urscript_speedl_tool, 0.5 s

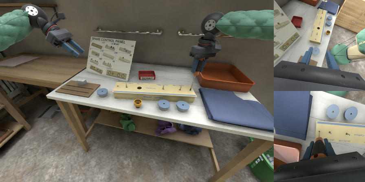R 319 252 541, 0 100 0, -97 1 -22, 33. L -291 167 563, 71 71 -5, -7 0 -100, 44. Base. Camera 438, 0 59 81, 100 0 0

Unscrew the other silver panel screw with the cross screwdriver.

speedl(in_tool([0.000, 0.006, 0.000, 0.00, 0.00, -2.06]), a=5) # right
rq_move(255) # right
speedl(in_tool([0.000, 0.000, 0.000, 0.00, 0.00, 0.00]), a=5) # left
rq_move(152) # left
set_base([0.000, 0.000, 0.000])
